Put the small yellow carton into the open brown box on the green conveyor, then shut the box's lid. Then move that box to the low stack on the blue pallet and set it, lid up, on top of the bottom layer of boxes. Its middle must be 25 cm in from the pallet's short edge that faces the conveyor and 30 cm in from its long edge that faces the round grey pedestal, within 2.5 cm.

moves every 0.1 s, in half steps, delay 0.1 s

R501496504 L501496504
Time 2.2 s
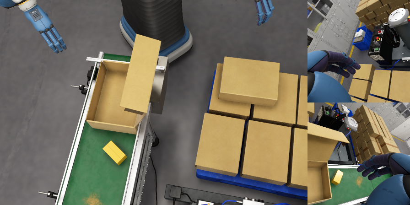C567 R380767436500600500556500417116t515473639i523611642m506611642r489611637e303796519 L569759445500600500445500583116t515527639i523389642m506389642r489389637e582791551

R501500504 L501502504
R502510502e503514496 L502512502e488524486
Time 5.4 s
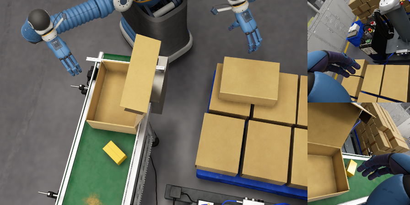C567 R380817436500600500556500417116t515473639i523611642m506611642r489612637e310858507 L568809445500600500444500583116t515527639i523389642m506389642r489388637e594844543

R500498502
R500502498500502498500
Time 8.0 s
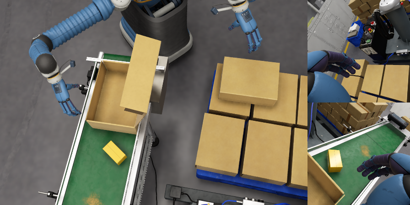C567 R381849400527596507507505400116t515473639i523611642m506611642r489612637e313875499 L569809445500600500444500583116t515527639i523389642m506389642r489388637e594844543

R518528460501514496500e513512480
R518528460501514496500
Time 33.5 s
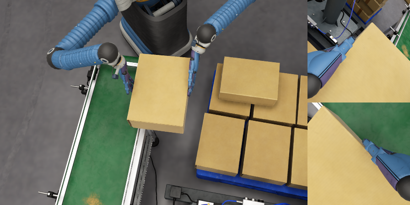C567 R465840416587545481455589502031t562620583i527660612m504672617r482663613e343865470 L497846427408533478461443572031t562380584i527339611m504328617r482338612e607838556

R608494485e553468472 L583496489e524552502
R596494485e534446489 L570496491i500507506
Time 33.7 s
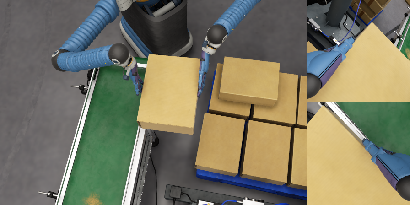C567 R477840414587545481455589502031t562620583i527660612m504672617r482663613e351863465 L508846425408533478462443573031t562380584i527339611m504328617r482338612e611841559

R591494486r500494506e531432497 L566498492
R600496485e541424496 L577498490
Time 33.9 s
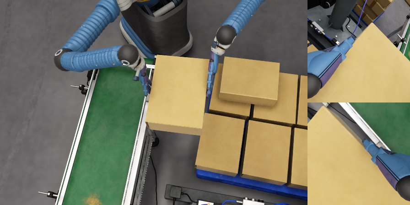C567 R486840412587545481455589502031t562620583i527660611m504672617r482663612e356856464 L518846424408533478462443573031t562380584i527339611m504328617r482338612e614844560

R612502483e554426492 L587504487i500508508r501507508
R619508480497498491500i500494506e567432488 L594512484
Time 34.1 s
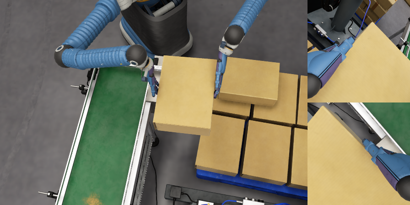C567 R496840411587545482455589502031t562620583i527660611m504672617r481663612e360847464 L527846423409534478461443573031t562380584i527340611m504328617r482338612e616846562

R619512480m500493509r501494506e573440487 L591512486499506506500i500508508r501507509
R614520482e575454486 L587524485i500508509r501506507
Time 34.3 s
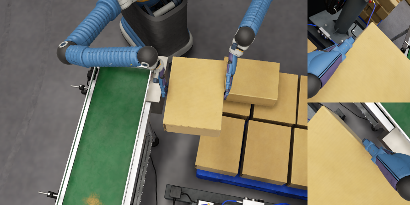C567 R507841409587545482454589502031t562620583i527661611m504672617r481663612e367838463 L539847421408534478461443573031t562380584i527340611m504328618r482338613e619849564

R610528483i500494507e578468482 L587530487r501505506
R608538485r501493507e576480482 L583540487m500506507r501505505
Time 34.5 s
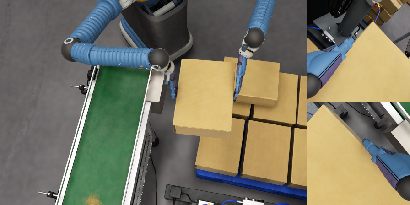C567 R518844407587545483454589501032t562620583i527661610m504673617r482663611e375832462 L550850419409534477461443573030t562380584i527340612m504328618r481338613e621852565

R603548486m500493508e576486482 L579550488i501506506
R595560487m500492508e572492483 L571564489r501504505
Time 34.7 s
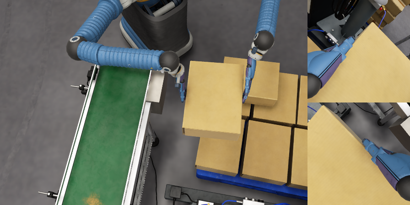C567 R529848406588545483454589501031t562620583i527661611m504673618r482663612e383828461 L560854418409534477461444573031t562380584i527340612m504328618r481338613e622856565

R587568487m500493507r501493508e567496484 L562570492r501505506
R578576490e563504484 L556580493i501506507r501505505
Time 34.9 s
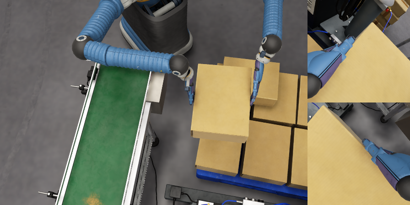C567 R538855404587545482454589501031t562620583i527661611m504673618r482662612e391826460 L569861416409534477461443573031t562380584i527339611m504328618r482337612e624861566

R572580491m499494506e561510483 L550584494r502508508
R568580491m499493507r501494507e561514483 L546584493r501507507
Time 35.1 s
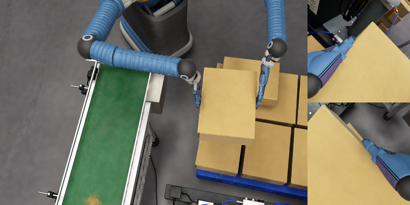C567 R546864403588545482455589501031t562620583i527661611m504673617r482663612e397825460 L577870415409534477461443573031t562380584i527339611m504327617r482337612e625867566

R564572492m500492507e559518483 L539576494r501506506
R552552494m500492507e549518485 L527556498
